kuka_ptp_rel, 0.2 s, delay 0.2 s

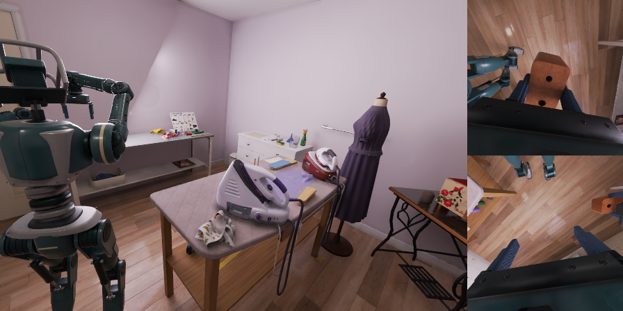R joints 133 6 -101 73 -48 97 -114, 416 21 1305, 0 0 -100, 0 100 0, 110. L joints 77 58 -63 108 88 -107 -43, 434 285 1102, 1 1 -100, 100 -1 1, 54. Torso joints 479. Base. Camera -890 -501 1536, 90 -28 -34, -27 -96 8

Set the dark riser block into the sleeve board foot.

R: PTP_REL {A1 -0.06, A2 -0.03, A3 -0.03, A4 -0.11, A5 -0.02, A6 0.02, A7 -0.08}
L: PTP_REL {A1 0.00, A2 -0.07, A3 -0.03, A4 -0.12, A5 -0.04, A6 0.00, A7 -0.05}
L: GRIP(43.7)
SET_base({forward 27.8, left 5.0, turn_left -2.03})
